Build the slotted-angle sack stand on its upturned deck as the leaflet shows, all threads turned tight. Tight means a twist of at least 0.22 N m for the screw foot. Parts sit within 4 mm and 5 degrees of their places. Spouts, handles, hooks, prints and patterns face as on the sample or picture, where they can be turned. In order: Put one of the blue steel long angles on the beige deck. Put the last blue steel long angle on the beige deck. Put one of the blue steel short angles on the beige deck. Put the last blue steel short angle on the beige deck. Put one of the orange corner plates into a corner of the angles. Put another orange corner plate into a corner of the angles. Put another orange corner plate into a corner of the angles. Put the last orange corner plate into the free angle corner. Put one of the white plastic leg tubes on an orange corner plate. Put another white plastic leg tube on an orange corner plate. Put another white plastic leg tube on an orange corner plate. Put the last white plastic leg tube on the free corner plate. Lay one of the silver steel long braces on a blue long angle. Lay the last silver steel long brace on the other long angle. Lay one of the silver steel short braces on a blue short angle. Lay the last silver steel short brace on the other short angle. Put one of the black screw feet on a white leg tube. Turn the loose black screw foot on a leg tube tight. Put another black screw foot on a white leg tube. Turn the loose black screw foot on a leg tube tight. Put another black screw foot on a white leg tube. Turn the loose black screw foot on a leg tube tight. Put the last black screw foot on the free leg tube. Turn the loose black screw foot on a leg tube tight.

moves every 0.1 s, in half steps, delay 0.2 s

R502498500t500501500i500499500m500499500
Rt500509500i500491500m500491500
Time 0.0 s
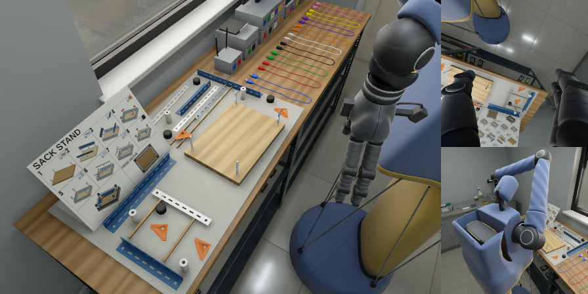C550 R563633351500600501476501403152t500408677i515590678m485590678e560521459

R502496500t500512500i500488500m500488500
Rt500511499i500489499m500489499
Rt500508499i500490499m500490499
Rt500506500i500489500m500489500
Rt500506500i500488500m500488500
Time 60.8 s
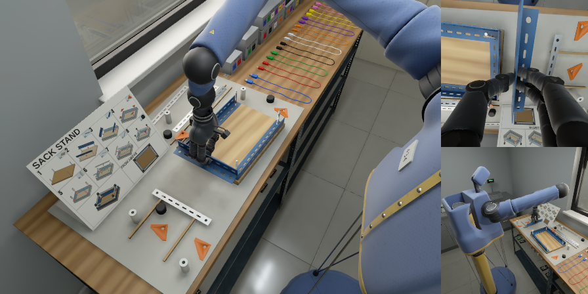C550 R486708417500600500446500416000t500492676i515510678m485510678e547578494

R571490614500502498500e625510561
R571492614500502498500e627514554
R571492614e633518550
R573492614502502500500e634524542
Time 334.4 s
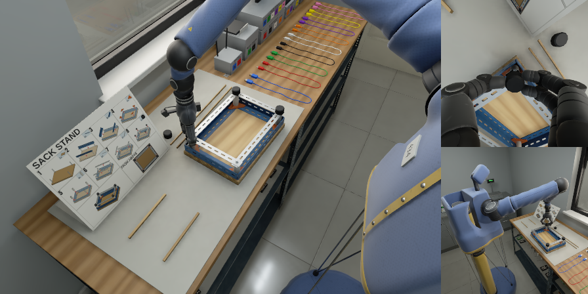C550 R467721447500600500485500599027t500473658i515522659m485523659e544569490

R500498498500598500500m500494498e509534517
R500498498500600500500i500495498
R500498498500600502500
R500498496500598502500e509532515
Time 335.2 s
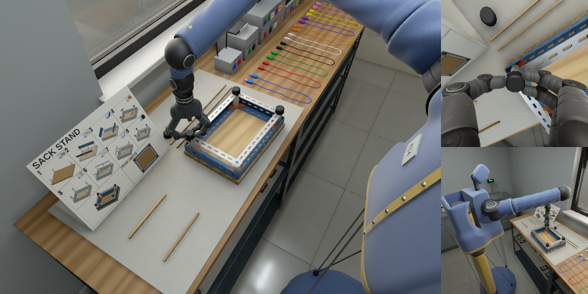C550 R467721447500600500597500523026t500475658i515522660m485524660e548583497

R500498496500598500500
R500498498500600500500e506526508
R500498496500600502500
R500498496500598502500
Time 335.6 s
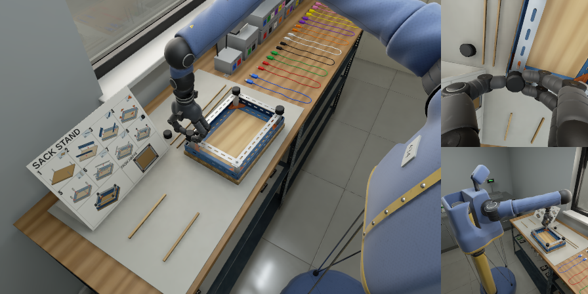C550 R467721448500600500587500451026t500475658i515522660m485524660e550589499

R500498498500596500500e506528506
R498498498500596500500
R498498496500596500500e506524506
R498498498500594500500
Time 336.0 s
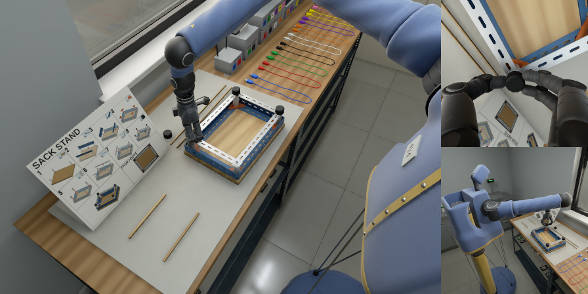C550 R467721448500600500530500405026t500475658i515522660m485524660e552594501

R498498498500594500500
R498498498502594500500e500518502
R500498498502594500500
R500498498500596500500
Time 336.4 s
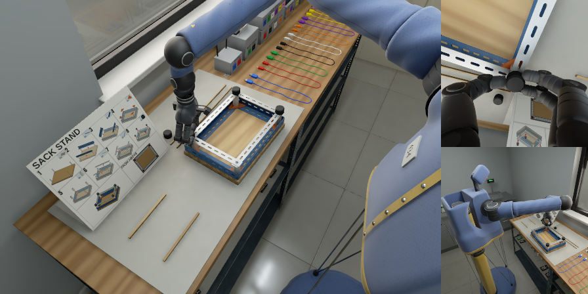C550 R467721447500600500468500405026t500475658i515522660m485524660e553599502

R500498498500596500500
R500498500500594500500t500505498m500493497
R500498498500594500500e500514502
R500498498500594500500
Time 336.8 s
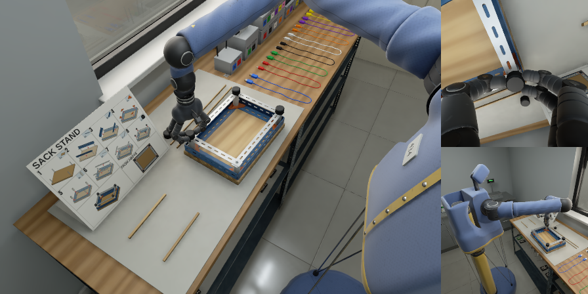C550 R467721447500600500409500458026t500475658i515522660m485523660e554604503

R500498498500592500500t500503499i500497499m500497498
R500498498500588500500t500501500i500501500m500500501
R500498500500568500500t500499500i500502500m500502500
R502498500500532500500t500497500i500503500m500503500
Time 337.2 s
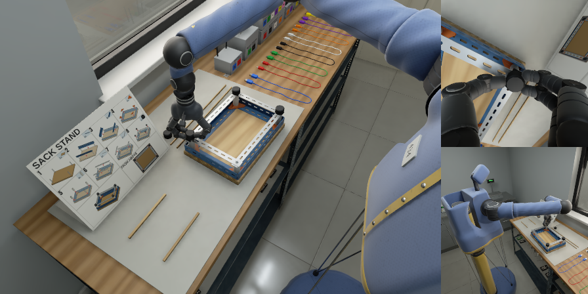C550 R467721447500600500404500527026t500474659i515522660m485523660e555607503

Rt500497500i500503500m500503500
R500498496
Ri500502500
Ri500502500m500501500
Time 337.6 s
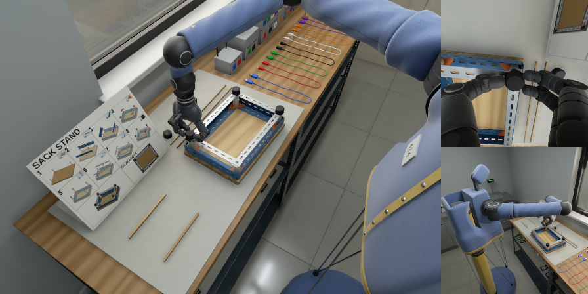C550 R467722447500600500417500555032t500471659i515525660m485526660e555610504

R502496496500494500500
R500496498500466500500t500501500
R500496498500436500500
R500498498500416500500e496486498
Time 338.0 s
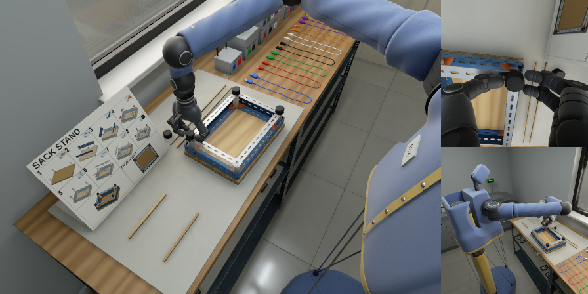C550 R467722447500600500416500553035t500470659i515527660m485527660e555610503

R502498498502408500500
R500496498502406500500
R502498498500404500500e498486500
R500496500500404500500
